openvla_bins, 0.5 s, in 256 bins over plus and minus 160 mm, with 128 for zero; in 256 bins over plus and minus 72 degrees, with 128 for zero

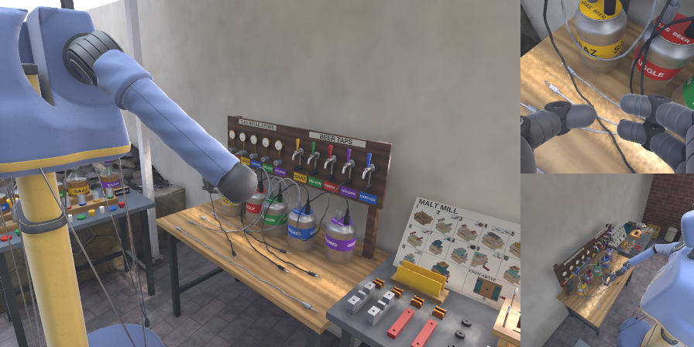R -204 99 1671, 15 50 85, 97 9 -22, 23, tips 0 -23 159, 15 22 160, -15 22 160. Base. Camera 845, 2 -95 -31

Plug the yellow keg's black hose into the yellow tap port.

155 193 74 87 101 120 38 128 128 128 128 128 128 128 128 128 128 128 128
